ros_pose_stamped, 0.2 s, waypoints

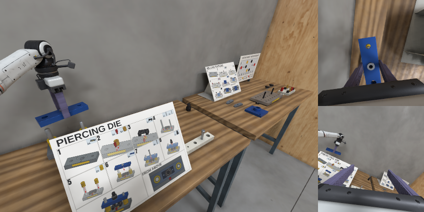R 371 -128 1395, 67 74 -7, 69 -59 42, 128. L 414 661 1086, 0 0 -100, -20 -98 0, 56. Base. Head 28 28. Camera 151 43 1398, 78 41 -47, 47 -88 0
right_pose: {position: {x: 0.3715, y: -0.1283, z: 1.3950}, orientation: {x: -0.590, y: -0.433, z: -0.667, w: 0.135}}
right_gripper: {position: 0.1280}
left_pose: {position: {x: 0.4141, y: 0.6610, z: 1.0860}, orientation: {x: -0.995, y: 0.101, z: 0.000, w: 0.000}}
left_gripper: {position: 0.0559}
base: {forward: 0.0000, left: 0.0000, turn_left: 0.000}
head: {pan: 0.487, tilt: 0.490}

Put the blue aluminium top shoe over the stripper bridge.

right_pose: {position: {x: 0.3711, y: -0.1291, z: 1.3950}, orientation: {x: -0.590, y: -0.433, z: -0.668, w: 0.135}}
left_pose: {position: {x: 0.4105, y: 0.6738, z: 1.0750}, orientation: {x: -0.984, y: 0.178, z: -0.004, w: 0.002}}
left_gripper: {position: 0.0458}
base: {forward: 0.0002, left: 0.0000, turn_left: 0.000}
